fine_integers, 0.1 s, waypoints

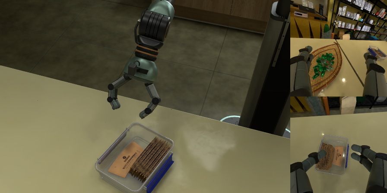R 533 -420 213, 64 -8 -77, -7 -100 5, 60, tips 0 -39 137, 12 38 139, -12 38 139. L 436 295 247, 85 -44 -29, -39 -89 22, 126, tips 0 75 145, 12 -74 147, -12 -74 147. Camera 1150 -167 947, -66 -22 -71, -33 95 1
53327,-41986,21312,28848,-690,10457,6027,0,-3928,13739,1151,3797,13861,-1152,3820,13871,43608,29540,24741,22188,-2802,15506,12610,0,7516,14543,1152,-7410,14652,-1151,-7410,14652

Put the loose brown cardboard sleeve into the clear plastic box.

done
